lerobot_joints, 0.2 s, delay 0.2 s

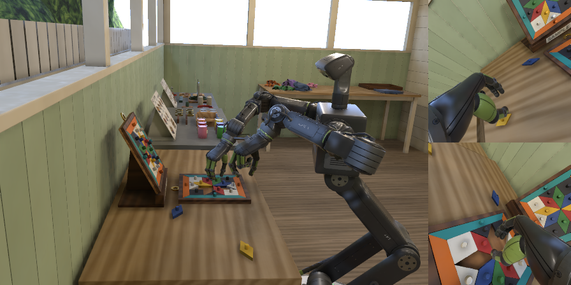R joints 98 15 -107 93 74 -43 38, 496 80 85, 1 -1 -100, 64 77 0, 31, tips 15 24 124, 24 70 126, 7 70 125, -10 40 66, -22 39 59. L joints 57 101 -36 135 79 -80 58, 347 393 224, 0 -1 -100, -94 -34 0, 31, tips 15 -24 124, 24 -70 125, 6 -70 125, -10 -40 66, -21 -39 59. Torso joints 360. Base. Camera 219 1601 666, 18 -94 -27, -98 -20 3
{"right_j1.pos": 97.9, "right_j2.pos": 14.6, "right_j3.pos": -107.1, "right_j4.pos": 92.6, "right_j5.pos": 74.1, "right_j6.pos": -43.0, "right_j7.pos": 37.9, "right_grip.pos": 32, "right_thumb_x.pos": 15.1, "right_thumb_y.pos": 23.9, "right_thumb_z.pos": 124.4, "right_index_x.pos": 23.9, "right_index_y.pos": 69.9, "right_index_z.pos": 125.6, "right_middle_x.pos": 6.7, "right_middle_y.pos": 70.1, "right_middle_z.pos": 124.9, "right_ring_x.pos": -9.6, "right_ring_y.pos": 40.5, "right_ring_z.pos": 65.7, "right_little_x.pos": -21.5, "right_little_y.pos": 39.2, "right_little_z.pos": 59.3, "left_j1.pos": 56.6, "left_j2.pos": 101.5, "left_j3.pos": -35.5, "left_j4.pos": 134.9, "left_j5.pos": 78.6, "left_j6.pos": -80.2, "left_j7.pos": 58.3, "left_grip.pos": 32, "left_thumb_x.pos": 14.9, "left_thumb_y.pos": -24.3, "left_thumb_z.pos": 124.0, "left_index_x.pos": 24.0, "left_index_y.pos": -69.7, "left_index_z.pos": 125.3, "left_middle_x.pos": 5.9, "left_middle_y.pos": -69.9, "left_middle_z.pos": 125.3, "left_ring_x.pos": -9.7, "left_ring_y.pos": -40.2, "left_ring_z.pos": 66.1, "left_little_x.pos": -21.0, "left_little_y.pos": -38.8, "left_little_z.pos": 59.5, "t1.pos": 360.0, "forward.pos": 0.0, "left.pos": 0.0, "turn_left.pos": 0.0}

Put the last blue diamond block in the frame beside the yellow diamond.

{"right_j1.pos": 97.9, "right_j2.pos": 14.5, "right_j3.pos": -107.1, "right_j4.pos": 92.5, "right_j5.pos": 74.1, "right_j6.pos": -43.0, "right_j7.pos": 37.9, "right_grip.pos": 32, "right_thumb_x.pos": 15.2, "right_thumb_y.pos": 23.7, "right_thumb_z.pos": 124.4, "right_index_x.pos": 23.8, "right_index_y.pos": 69.4, "right_index_z.pos": 125.6, "right_middle_x.pos": 6.7, "right_middle_y.pos": 70.2, "right_middle_z.pos": 124.9, "right_ring_x.pos": -9.6, "right_ring_y.pos": 40.6, "right_ring_z.pos": 65.8, "right_little_x.pos": -21.2, "right_little_y.pos": 38.8, "right_little_z.pos": 58.9, "left_j1.pos": 56.6, "left_j2.pos": 101.5, "left_j3.pos": -35.6, "left_j4.pos": 134.8, "left_j5.pos": 78.6, "left_j6.pos": -80.2, "left_j7.pos": 58.3, "left_grip.pos": 32, "left_thumb_x.pos": 15.0, "left_thumb_y.pos": -24.0, "left_thumb_z.pos": 124.0, "left_index_x.pos": 24.0, "left_index_y.pos": -69.7, "left_index_z.pos": 125.2, "left_middle_x.pos": 5.9, "left_middle_y.pos": -70.0, "left_middle_z.pos": 125.3, "left_ring_x.pos": -9.8, "left_ring_y.pos": -40.3, "left_ring_z.pos": 65.9, "left_little_x.pos": -20.8, "left_little_y.pos": -38.8, "left_little_z.pos": 58.6, "t1.pos": 360.0, "forward.pos": 33.5, "left.pos": -50.6, "turn_left.pos": 13.5}
